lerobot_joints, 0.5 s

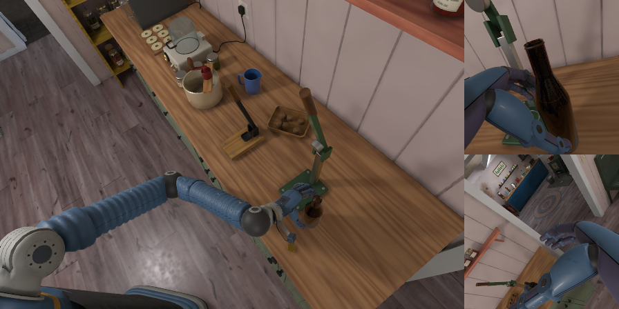R joints 92 31 -24 101 81 -88 114, 630 -107 785, 4 98 -18, 94 -10 -32, 116, tips 15 -27 139, 23 111 142, 6 111 142, -11 111 137. L joints 24 46 -10 112 0 -90 89, 751 556 114, 55 8 -83, -29 -91 -29, 92, tips 15 12 142, 23 -95 142, 6 -95 142, -10 -95 137. Torso joints 406. Camera 679 239 1036, -22 47 -85, 97 19 -14
{"right_j1.pos": 91.7, "right_j2.pos": 30.6, "right_j3.pos": -23.5, "right_j4.pos": 100.5, "right_j5.pos": 81.1, "right_j6.pos": -88.2, "right_j7.pos": 113.8, "right_grip.pos": 100, "right_thumb_x.pos": 15.0, "right_thumb_y.pos": -27.0, "right_thumb_z.pos": 138.7, "right_index_x.pos": 23.0, "right_index_y.pos": 110.7, "right_index_z.pos": 142.2, "right_middle_x.pos": 6.1, "right_middle_y.pos": 110.9, "right_middle_z.pos": 142.1, "right_ring_x.pos": -10.6, "right_ring_y.pos": 111.5, "right_ring_z.pos": 137.5, "left_j1.pos": 24.2, "left_j2.pos": 45.6, "left_j3.pos": -10.4, "left_j4.pos": 112.2, "left_j5.pos": -0.4, "left_j6.pos": -89.8, "left_j7.pos": 89.1, "left_grip.pos": 79, "left_thumb_x.pos": 15.4, "left_thumb_y.pos": 12.5, "left_thumb_z.pos": 141.7, "left_index_x.pos": 22.9, "left_index_y.pos": -94.5, "left_index_z.pos": 142.2, "left_middle_x.pos": 5.9, "left_middle_y.pos": -94.9, "left_middle_z.pos": 142.0, "left_ring_x.pos": -10.4, "left_ring_y.pos": -95.4, "left_ring_z.pos": 137.4, "t1.pos": 405.5}

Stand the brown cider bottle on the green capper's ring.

{"right_j1.pos": 91.7, "right_j2.pos": 30.6, "right_j3.pos": -23.5, "right_j4.pos": 100.6, "right_j5.pos": 81.1, "right_j6.pos": -88.2, "right_j7.pos": 113.8, "right_grip.pos": 100, "right_thumb_x.pos": 15.0, "right_thumb_y.pos": -27.0, "right_thumb_z.pos": 138.7, "right_index_x.pos": 23.1, "right_index_y.pos": 110.7, "right_index_z.pos": 142.2, "right_middle_x.pos": 6.1, "right_middle_y.pos": 110.9, "right_middle_z.pos": 142.1, "right_ring_x.pos": -10.6, "right_ring_y.pos": 111.5, "right_ring_z.pos": 137.5, "left_j1.pos": 25.3, "left_j2.pos": 44.3, "left_j3.pos": -11.6, "left_j4.pos": 110.2, "left_j5.pos": -1.7, "left_j6.pos": -88.8, "left_j7.pos": 89.2, "left_grip.pos": 71, "left_thumb_x.pos": 14.9, "left_thumb_y.pos": 8.4, "left_thumb_z.pos": 143.7, "left_index_x.pos": 22.9, "left_index_y.pos": -90.3, "left_index_z.pos": 142.1, "left_middle_x.pos": 5.9, "left_middle_y.pos": -91.9, "left_middle_z.pos": 142.1, "left_ring_x.pos": -10.4, "left_ring_y.pos": -93.6, "left_ring_z.pos": 137.4, "t1.pos": 405.6}
